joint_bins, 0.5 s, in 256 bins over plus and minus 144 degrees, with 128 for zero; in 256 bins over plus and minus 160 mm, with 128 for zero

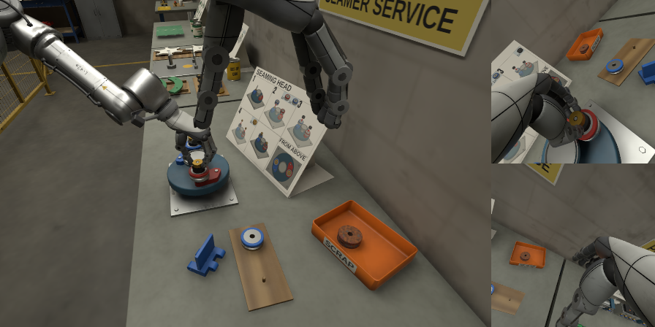R joints 120 28 -65 65 -99 97 -118, 602 116 1332, 0 0 -100, 100 0 0, 104, tips 9 -10 133, 25 112 135, 7 113 135, -11 113 131. L joints 41 119 -65 134 66 -25 43, 474 494 1001, 0 0 -100, -99 16 0, 21, tips 15 -31 134, 26 -69 135, 7 -67 134, -11 -47 60. Torso joints 709. Camera 566 -138 1457, 5 80 -60, 100 -8 -2

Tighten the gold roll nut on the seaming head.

128 128 128 128 128 128 128 255 128 128 128 128 128 128 128 128 128 128 128 128 131 126 131 122 163 125 84 11 129 120 122 127 132 126 127 132 126 128 128 128 128
